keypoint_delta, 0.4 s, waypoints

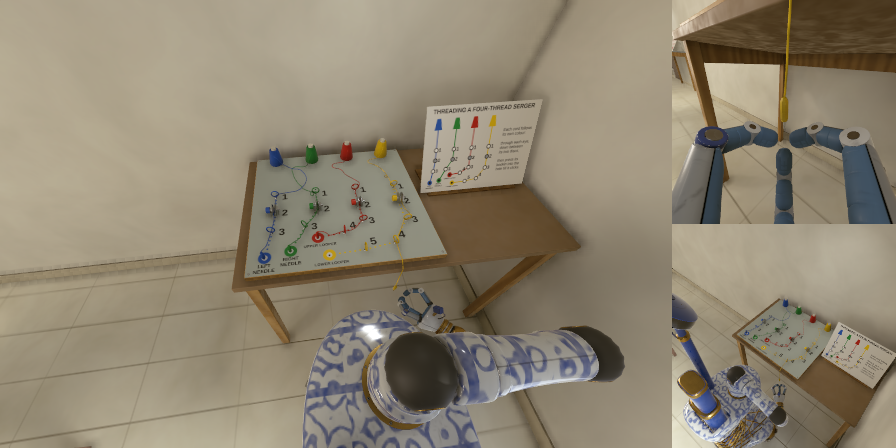R 229 824 334, -73 1 68, 61 46 65, 15, tips 0 -16 132, 13 8 131, -13 8 131. Base. Head -6 51. Camera 1427, 0 78 62, 100 0 0

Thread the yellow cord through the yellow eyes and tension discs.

R491522508505477501497472498t500500501i501500501m499500501 B500500499 E501500
